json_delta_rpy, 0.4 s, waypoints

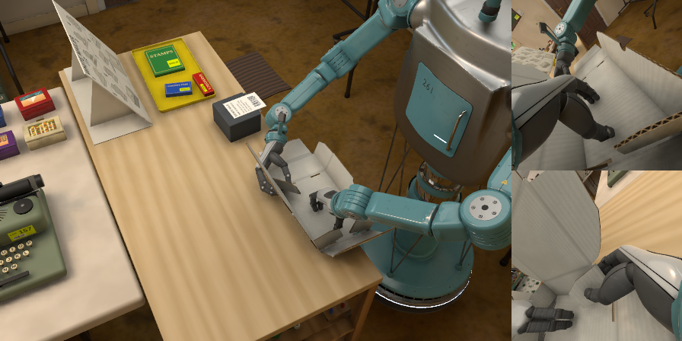R 536 -98 800, -6 98 -21, 93 -2 -37, 24, tips 15 26 124, 21 64 125, 4 66 125. L 467 36 777, 1 0 -100, -6 100 0, 64, tips 15 -8 125, 21 -86 125, 5 -88 125. Base. Camera 994 656 1899, -29 -58 -76, -89 45 -1

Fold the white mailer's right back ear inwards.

{"right": {"position": {"x": 2.1, "y": 9.0, "z": -1.4}, "rotation": {"roll": 0.5, "pitch": 0.0, "yaw": 0.1}, "grip": 0.12, "thumb": {"thumb_x": 0.3, "thumb_y": 7.3, "thumb_z": -1.5}, "index": {"index_x": -0.7, "index_y": -6.4, "index_z": -1.8}, "middle": {"middle_x": 0.0, "middle_y": -3.0, "middle_z": 0.0}}, "left": {"position": {"x": -1.4, "y": 2.0, "z": -8.2}, "rotation": {"roll": 0.2, "pitch": 0.2, "yaw": 0.0}, "grip": 0.71, "thumb": {"thumb_x": 0.0, "thumb_y": 2.0, "thumb_z": 0.0}, "index": {"index_x": -0.1, "index_y": -2.2, "index_z": 0.0}, "middle": {"middle_x": 0.0, "middle_y": -0.7, "middle_z": 0.1}}}
